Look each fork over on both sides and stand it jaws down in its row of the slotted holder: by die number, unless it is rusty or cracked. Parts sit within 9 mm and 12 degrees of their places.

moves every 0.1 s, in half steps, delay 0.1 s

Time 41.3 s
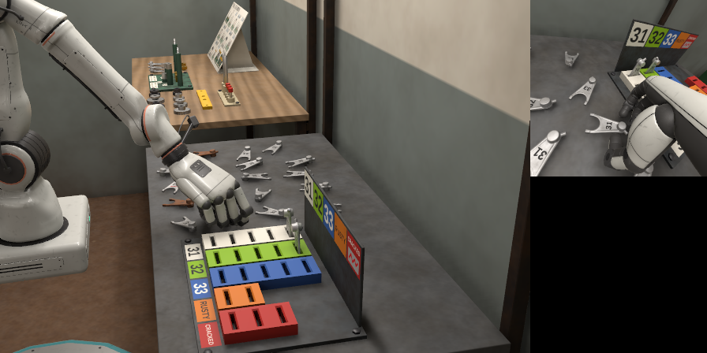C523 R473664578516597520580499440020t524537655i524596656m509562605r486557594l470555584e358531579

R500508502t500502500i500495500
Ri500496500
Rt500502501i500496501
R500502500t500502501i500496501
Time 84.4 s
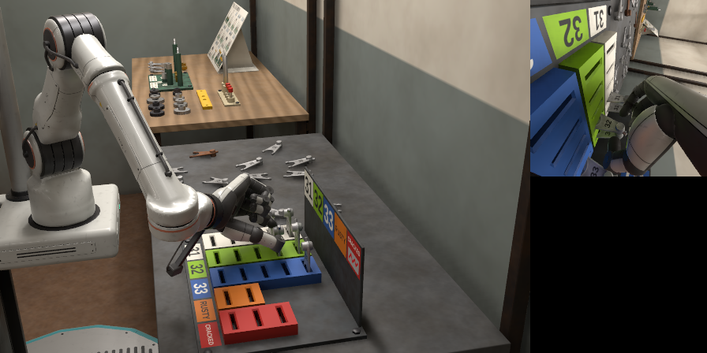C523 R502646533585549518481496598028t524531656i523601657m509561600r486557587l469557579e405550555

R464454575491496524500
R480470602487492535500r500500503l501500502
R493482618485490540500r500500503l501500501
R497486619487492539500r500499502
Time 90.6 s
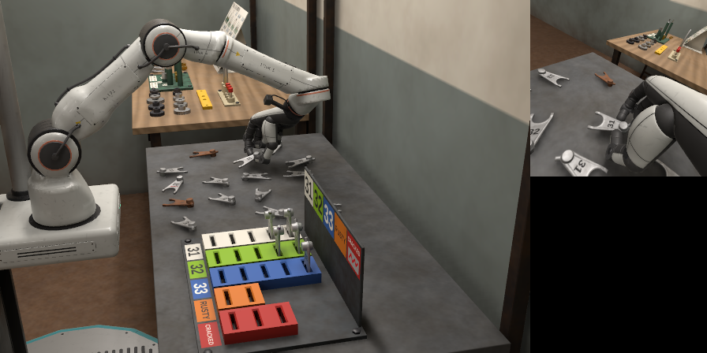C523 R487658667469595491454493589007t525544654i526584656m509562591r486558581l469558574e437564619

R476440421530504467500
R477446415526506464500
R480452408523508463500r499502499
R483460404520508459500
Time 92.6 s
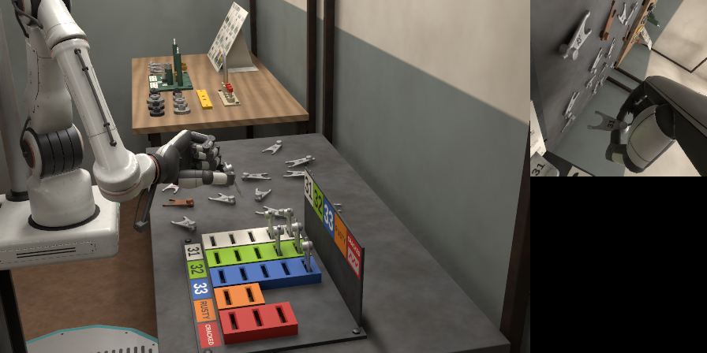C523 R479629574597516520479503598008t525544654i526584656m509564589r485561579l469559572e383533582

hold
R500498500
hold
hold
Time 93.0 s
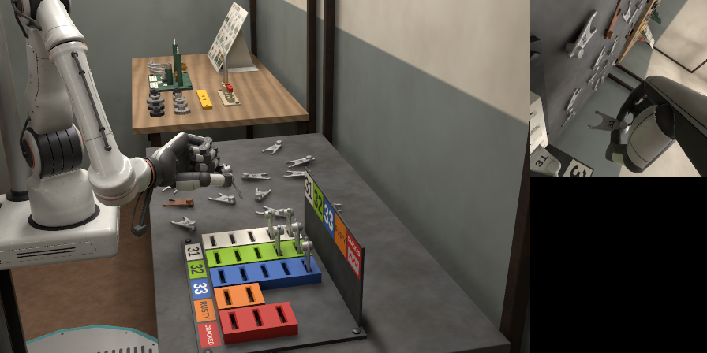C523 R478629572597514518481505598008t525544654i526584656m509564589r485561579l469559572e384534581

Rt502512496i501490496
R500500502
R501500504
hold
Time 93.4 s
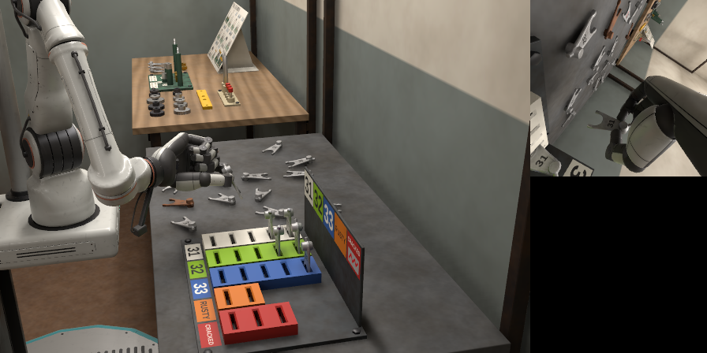C523 R478629572597514518481505598008t525545655i525584657m509564589r485561579l469559572e383534581

hold
hold
R507502486499500504500
R518504468498500513500
R531504443497498527500
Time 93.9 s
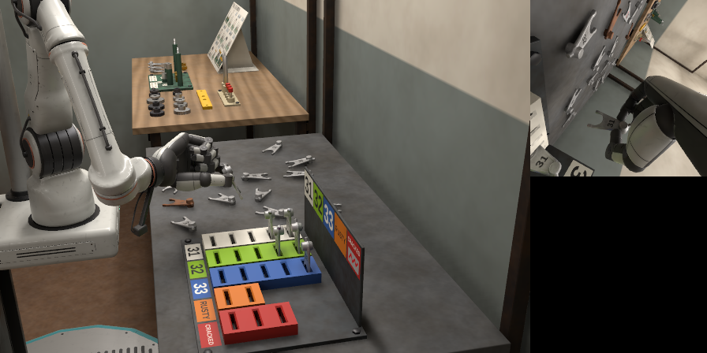C523 R479630572597515518481505598008t526545655i525584657m509564589r485561579l469559572e384534581

R542504426496498540500
R547512421493498546500
R542526433493498546500
R527534454494500532500
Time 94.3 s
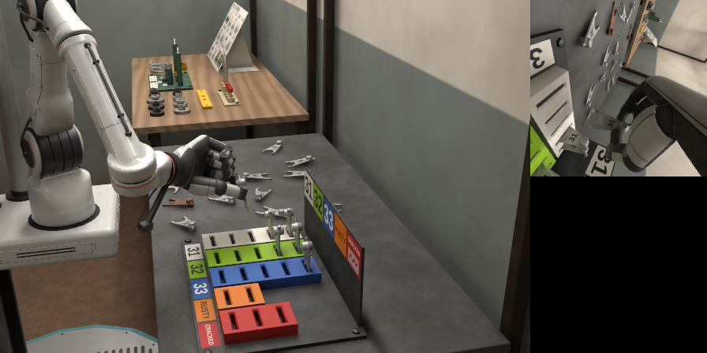C523 R487633557589540519478502598008t526545655i525584657m509564589r485561579l469559572e389536576

R511534482496502513500
R502520498
R498506500498502500500
hold
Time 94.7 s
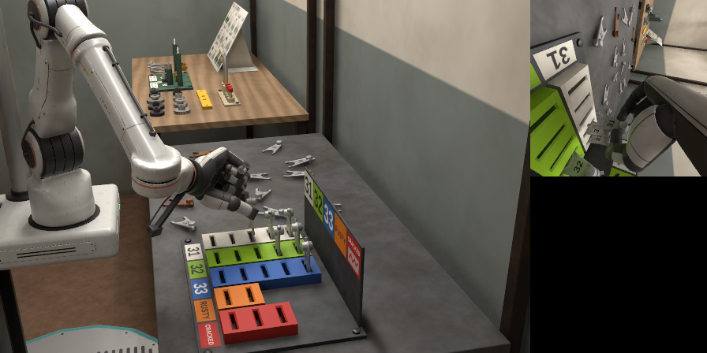C523 R490641551582554519477501597008t526545655i525584657m509564589r485561579l469559572e394539570

hold
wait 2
R498498502
Rt500511495
R498498502
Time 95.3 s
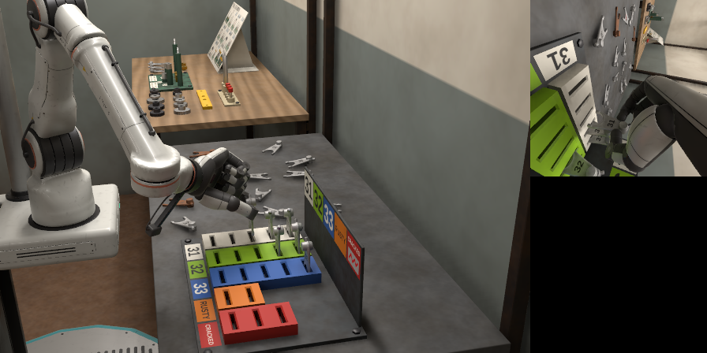C523 R490641551582554518478502597008t526545655i525584657m509564589r485561579l469559572e394539571

hold
hold
hold
R498504500500500502500
R500508500501500504500
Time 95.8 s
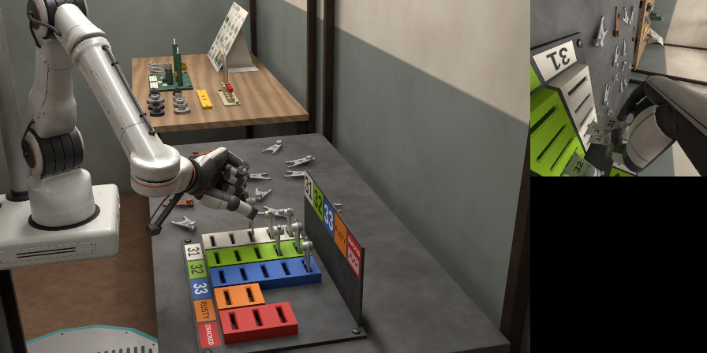C523 R490641551582554518478502597008t525545654i525584657m509564589r485561579l469559572e394539571

R500510500
R500510502
R498508502
R498508500
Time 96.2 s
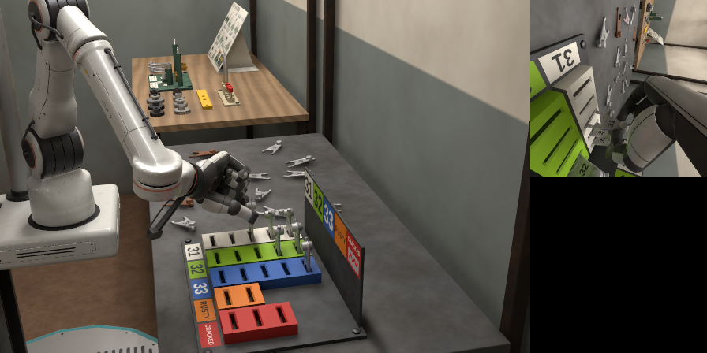C523 R490643551581555518478501597008t525545654i525584657m509564589r485561579l469559572e395539570

R498510500
R500510500
R500510500
R498510500
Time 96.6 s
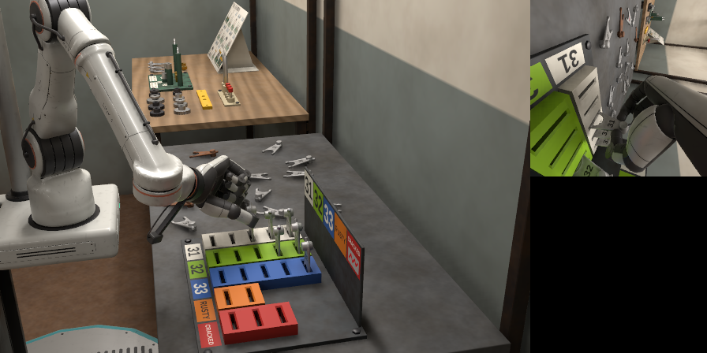C523 R490646551581555518478501597008t525545654i525584657m509564589r485561579l469559572e396540569

R498510502
R498510502
R498510500
R498508500
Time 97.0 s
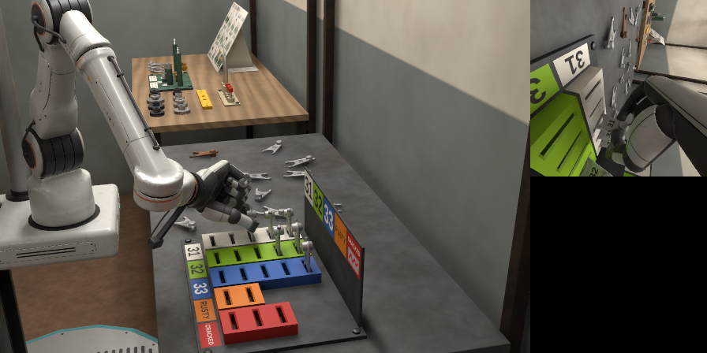C523 R490648551581555518478501597008t525545654i525584657m509564589r485561579l469559572e397541568

hold
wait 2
R500502500t500506498i501494497
Rt500501500i500499500
Rt500499500i500501500
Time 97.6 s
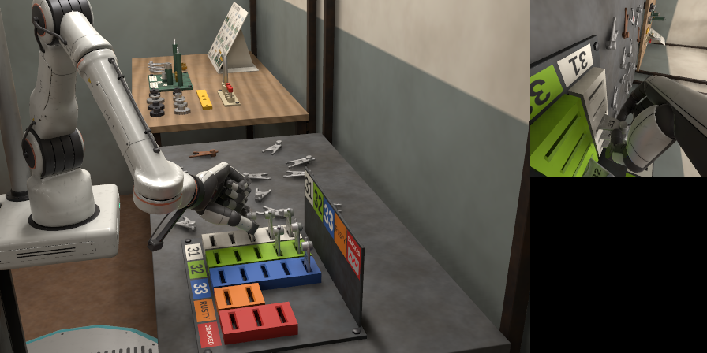C523 R490649551581555518478501597008t525545654i525584657m509564589r485561579l469559572e398541567

R498500502t501499500i500502500
Rt501498500
R498498502t501498500i500502500
Rt499492500i499510499m500499505r500499502l500499502
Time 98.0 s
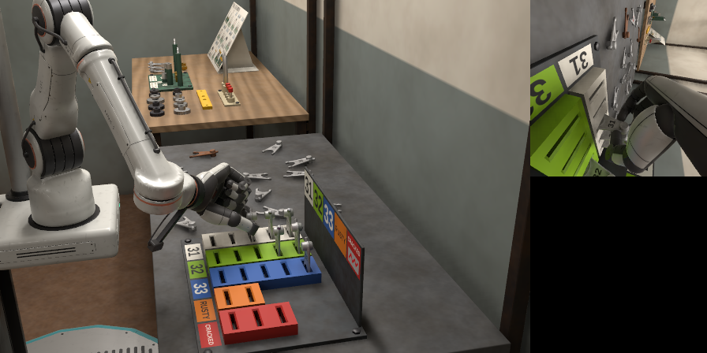C523 R490649551581555518478501597011t525543655i525587657m509564589r485561579l469559572e398541567

R498496500t498488502i498515499m500498510r500497509l501497507
R487486498i498513500m500497511r500499507l501498505
R475472497500502502500t499495500m500499510r500499504l501498508
R467458509503508514500m499500506r500500503
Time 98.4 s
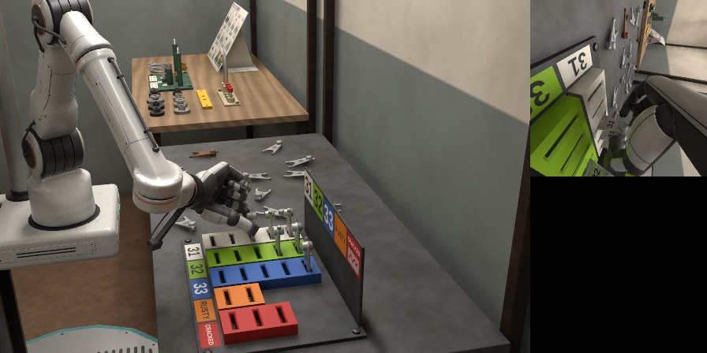C523 R489648551581555518478501597028t524532656i523600656m509562598r486558586l469557577e397540568

R467452527505516525500m499501504l501499506
R482464551507524535500r500500503l501500503
R499478567509530543500r500500503l501500502
R515492575509532547500m500500501r500500503
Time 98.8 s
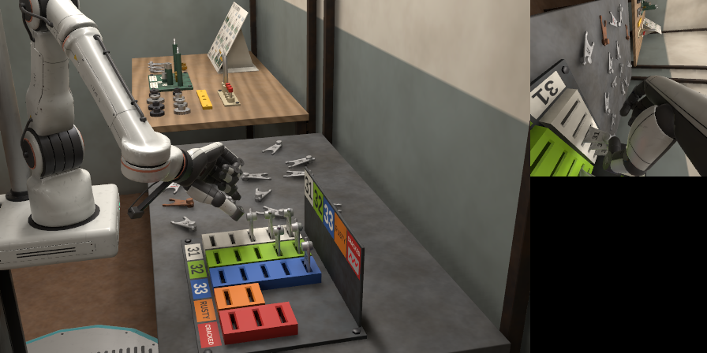C523 R482641555572568511490495599030t524531655i523602657m508562604r486558590l470556583e387535579

R525502576509532547500
R537518574507532545500r500499502
R547532570506532542500
R557542562508534541500
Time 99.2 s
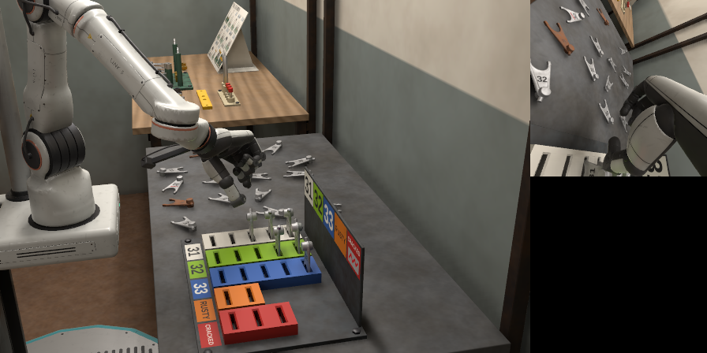C523 R486643571545590500518491598030t523531655i523602657m508562605r486558592l470556584e384533589

R564546553510534539500
R568544544511532536500
R564538536511530533500
R550532525509522525500
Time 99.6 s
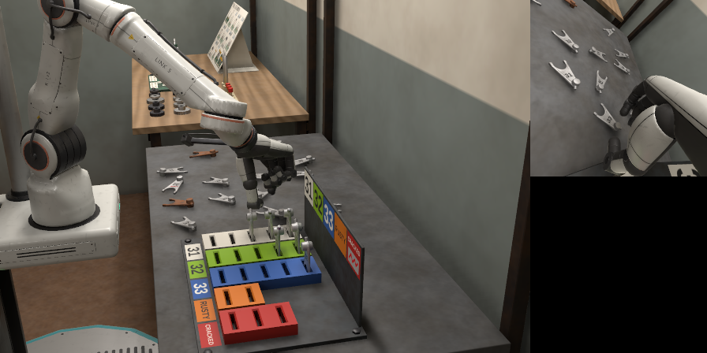C523 R498653582514599498544496590030t523531655i523602657m508562605r486557593l470556584e398536586

R529524515507512513500
R513512505505506503500
R502504502
hold
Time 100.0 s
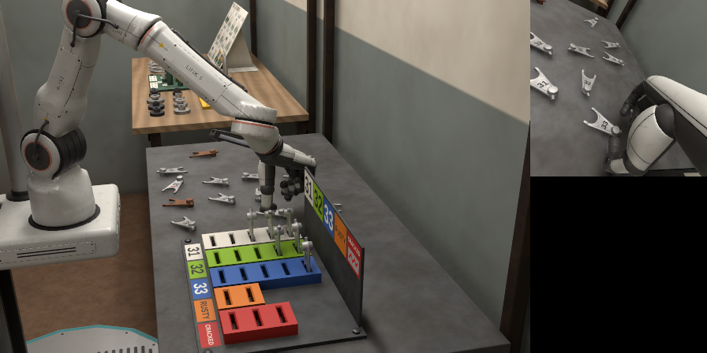C523 R505658586500600502555499584030t523531655i523602657m508562605r486557593l470556584e408540585

hold
hold
hold
R500498498
hold
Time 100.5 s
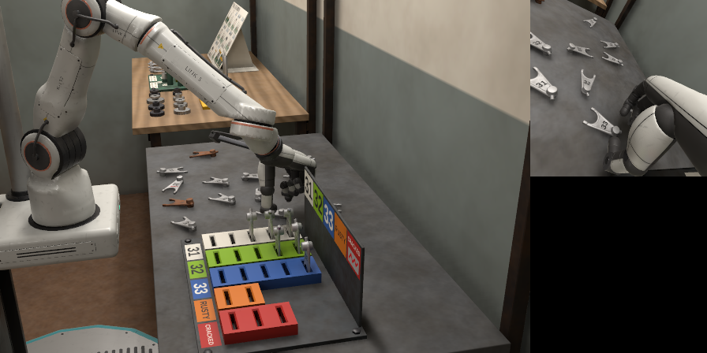C523 R505658586501600502555498583030t523531655i523602657m508562605r486557593l470556584e408540585

hold
hold
R494508501t500505499i501495499
R493516504500498500500
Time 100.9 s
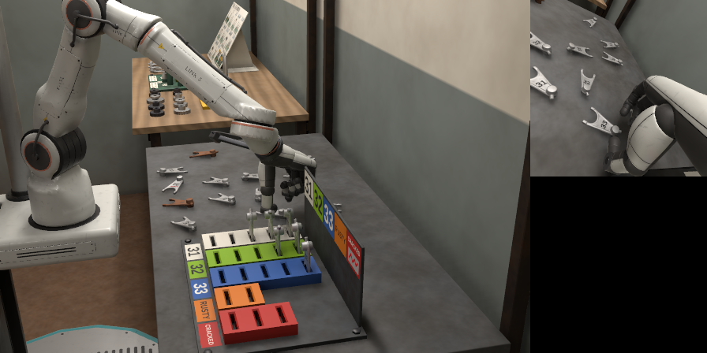C523 R505658586501600502555498583030t523531655i523602657m508562605r486557593l470556584e408540584

R493526504
R495530503t501505500i501495500
R496526503
R498518500500500498500t500504500i500495500
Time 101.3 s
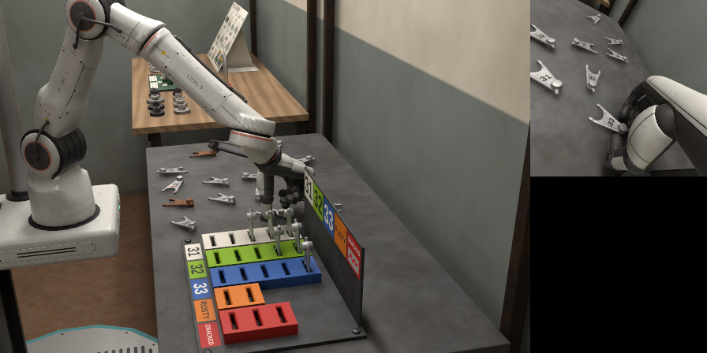C523 R504664587500600502554498584020t524537655i524596656m508562605r486557593l470556584e410541584

Ri500495500
R498502500t500502500
Rt500502500i500496500
Rt500503500i500496500
Ri500496501
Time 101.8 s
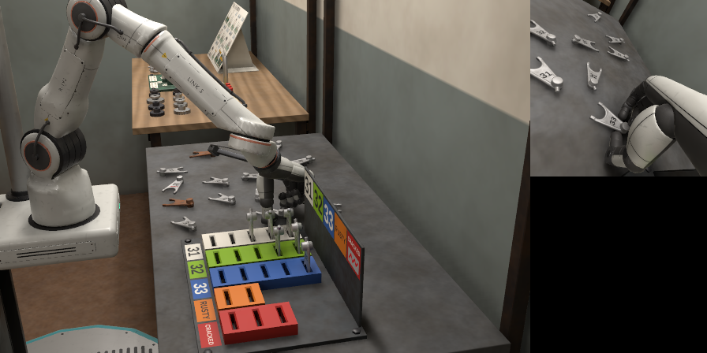C523 R504666587501600502554498584013t524541654i525590656m508562605r486557593l470556584e411542584

Rt500503501i500496501
Rt500503501i500496501
Rt500504500i500495500
Rt500499500i500499500
Rt501502498i501497498m500500499r500500499l500500499
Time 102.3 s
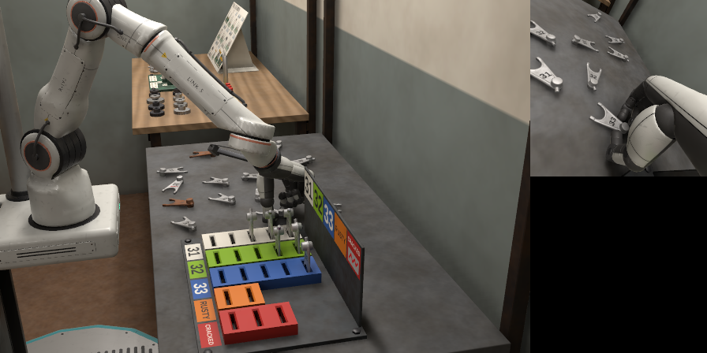C523 R504666587501600502554498584008t524544655i525587657m509562605r486557593l470556584e411542584

Rt501506497i501493497m500500495r500500496l500500496
Rt501509496i501491496l501500496
Rt501508497i501492497m500500495r500500496l501501496
Rt501509497i501492497m500500496r500500496l501501496
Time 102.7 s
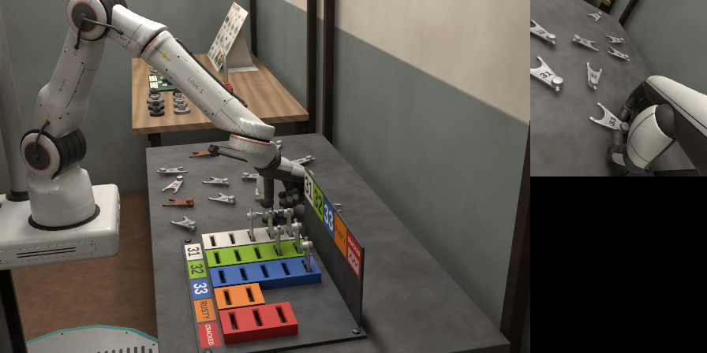C523 R504666587501600502554498584007t524545653i525585655m509562600r486557590l470556581e411542583

Rm500500496r500501496
R498496498m500500496r500501496l501501497
R496492499m500500496r500501496l500501497
R494484499500498500500t501507498i501493498m500500496r500501496l500501497
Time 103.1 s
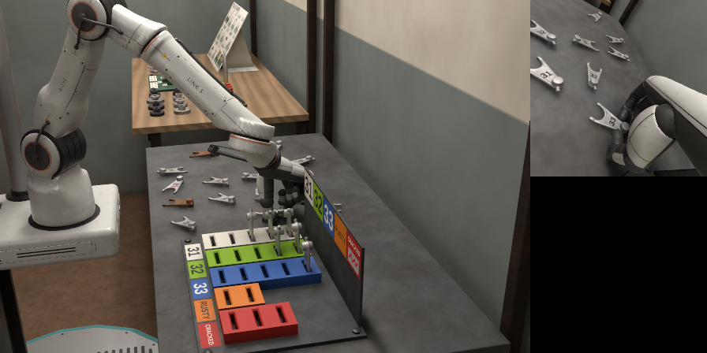C523 R504666587501600502554498584007t524545654i525585656m509562595r486558585l470557577e411542583

R490478500t501504499i501496499m500500496r500501496l500501497
R480476502500496500500t501503499i501497499m500501496l500501497
R468476502500492500500t501504499i501496498r499502498l500501498
R453472501500488500500t501505498i501495497m500502498
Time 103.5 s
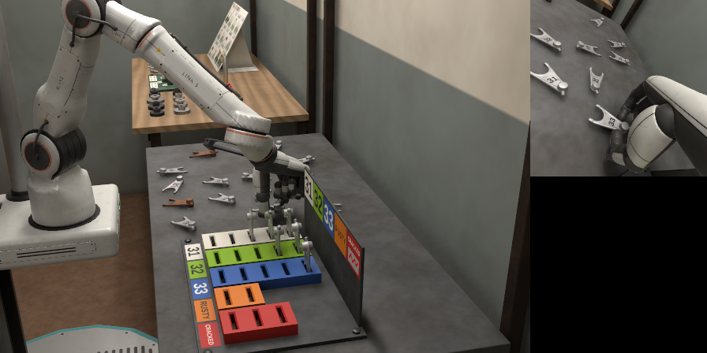C523 R501662587501600502552498585008t525545654i526585657m509562590r486559581l469559573e408540584

R437474500500484500500t501506498i501494497r499502499
R418496500500478502500t501507498i501493497
R411520502500476502500t501508497i501492497
R437530502500482502500t501509497i501491496
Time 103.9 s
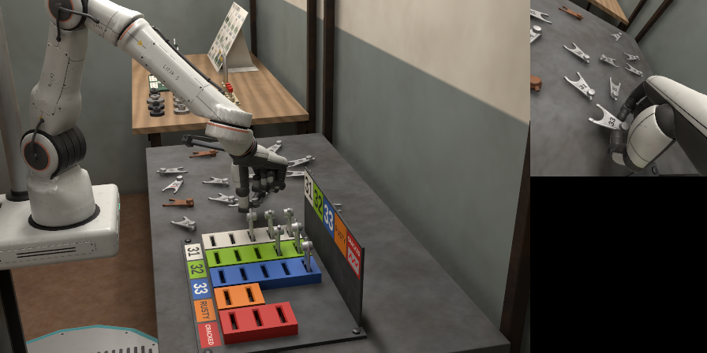C523 R486659587502600502540498592008t525545654i526585656m509564589r486561580l469559572e399537586

R471528500
R492522500t501510497i502491496
R496512501
R496504501
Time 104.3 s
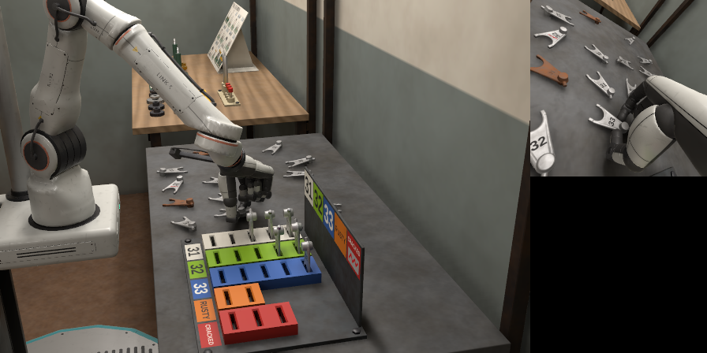C523 R480665587501600502535497594007t525545654i525585656m509564589r486561580l469559572e398536586

hold
hold
hold
R500502500t501505498i501495498
R500506500t501500500i500499500
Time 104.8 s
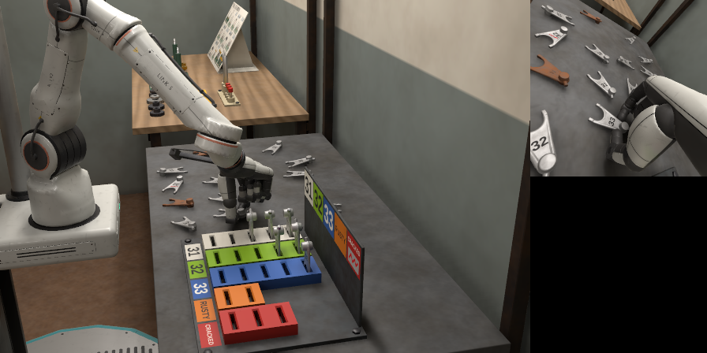C523 R480665587501600502535498594007t524546655i526585656m509564589r486561580l469559572e399537586

R498504500t500499500i500501500
Rt500498500i500502500
Rt500498500i500502500
R498500500500498502500t500497500i500503500
